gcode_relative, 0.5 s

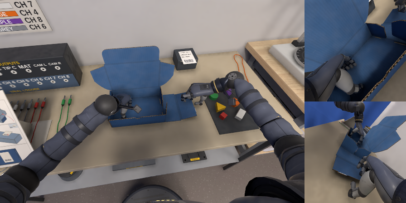R 516 -261 14, 6 27 -96, 21 94 28, 29, tips 16 16 107, 16 78 107, 6 43 74, -10 40 66, -21 39 60. L 517 49 17, 1 -1 -100, -95 31 -1, 60, tips 14 -10 124, 21 -85 126, 4 -86 125, -13 -87 122, -28 -89 109. Camera 120 -12 616, 58 -9 -81, -15 -99 0

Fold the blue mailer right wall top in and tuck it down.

T1 G91 G1 X1.0 Y24.1 Z-6.1 A0.5 B-0.1 C0.0 S29.3
T2 G91 G1 X0.0 Y0.0 Z0.0 A0.0 B0.0 C0.0 S62.6
